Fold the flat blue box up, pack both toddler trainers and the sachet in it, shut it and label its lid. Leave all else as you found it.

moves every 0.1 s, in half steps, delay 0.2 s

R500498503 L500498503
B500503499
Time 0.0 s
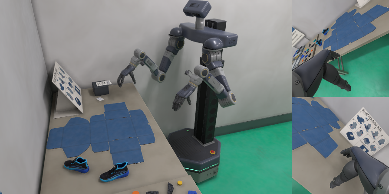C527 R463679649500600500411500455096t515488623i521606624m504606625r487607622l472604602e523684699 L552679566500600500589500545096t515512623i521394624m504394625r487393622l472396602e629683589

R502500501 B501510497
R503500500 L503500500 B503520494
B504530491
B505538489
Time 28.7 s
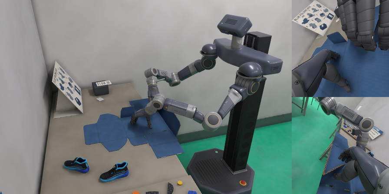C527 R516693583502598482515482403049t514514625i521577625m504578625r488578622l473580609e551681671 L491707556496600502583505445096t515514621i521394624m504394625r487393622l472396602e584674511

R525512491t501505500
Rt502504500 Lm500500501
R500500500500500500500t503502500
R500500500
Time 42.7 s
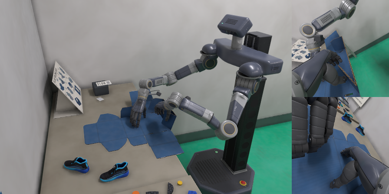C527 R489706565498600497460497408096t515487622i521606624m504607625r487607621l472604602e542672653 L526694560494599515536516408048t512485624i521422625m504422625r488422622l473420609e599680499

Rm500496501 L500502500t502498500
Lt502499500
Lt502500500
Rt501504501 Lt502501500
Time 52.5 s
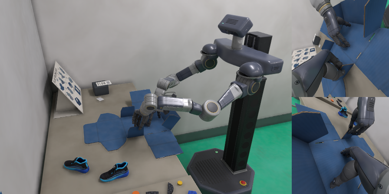C527 R509706566498600500437498423096t515487623i521606624m504606625r487607621l472604602e546679658 L489693530468594490506491401001t515465625i521449626m504449624r487452622l472450609e577655507

R504546505516500482500 L534504509497500488500t502480493
L534508511497498488500i499513495
L534512511498498486500
R506546505m500497504 L533518510498500486500
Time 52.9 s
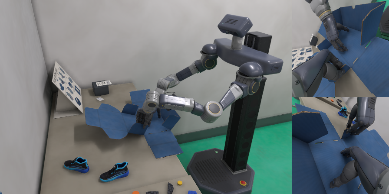C527 R509706566498600499437498423096t516488623i521606624m504606625r487607621l472604602e546678658 L495692532475596487507489401000t515463624i521449626m504452622r488453622l472451609e579656504

Rt499500500 L531524509497500485500
L529530508497500485500
L525534507497500488500
L524538506496500495500
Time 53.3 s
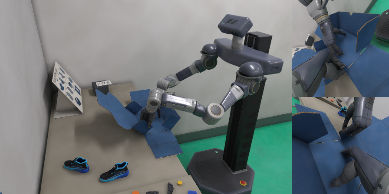C527 R509706566498600499437499423096t516488623i521606624m504606625r487607621l472604602e546678658 L502694534482597485507486401000t514463624i522449626m504452622r488453622l473451609e581658503

L522540504492498507500e532530479
L518538504491498515500t504480493m500500502
L510532500494500511500
L501524498t504479492r501502498
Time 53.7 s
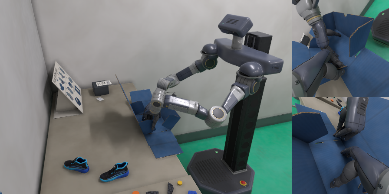C527 R509706566498600499437499423096t515488623i521606624m504607625r487607621l472604602e546678658 L507699536482596480507481402000t515464624i522449626m504452622r488453622l473451609e585662500

hold
Rm501495504
Lr499500500
hold
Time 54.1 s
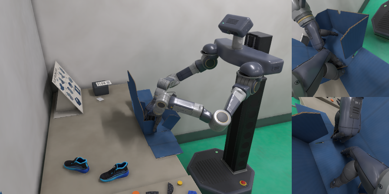C527 R509706566498600500436499423096t515488623i521606624m504607625r487607621l472604602e546679658 L509701536476594478509479403000t515464624i522449626m504452622r488454621l473451609e589665499

hold
hold
Rm501494504
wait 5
R502502504511492486500t500506502i500495502m501493503r500497500l500498501
R504458505507488488500t500516502i500485502m500487501r500489500l500492504e476464494 Li497514494r501501500
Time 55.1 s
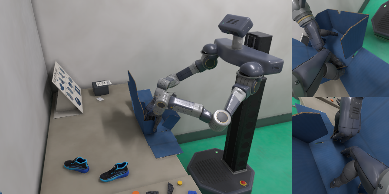C527 R509706566498600500436499423096t515488623i521606624m504607625r487607621l472604602e546679658 L509701536476595478508479403000t515463624i522449626m504452622r487454621l473451609e589665499

R502418501501486493500t500516501i500485501m500486499r500488500l500492504e471450495
R506396502496484499500m500494498r500488500e474450498
R522400502490482503500t500508499i500492499m500491499r500488500l501494503e484466505 Lt502480492i501513495m500501500
R540416501486480505500t500505500i500496500m500490500r500495500l501491503e494484511
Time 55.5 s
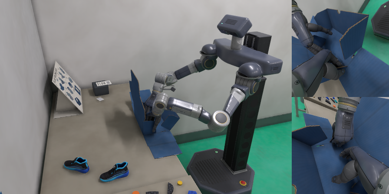C527 R510694566502600499443500418075t515503625i521591626m504594626r488596621l472597606e543673658 L508702536477595478508479402000t515463624i518449625m504452623r488454621l473451609e589665498

R568450500484478505500i500495500m500496499r500495500e510512520
R592482498481476505500t500502500i500499500r500497500l500495501e525536527
R602500499479476507500t500506500i500497500m500501500e533550526
R604504497481476508500t501500500i500499500m500497500
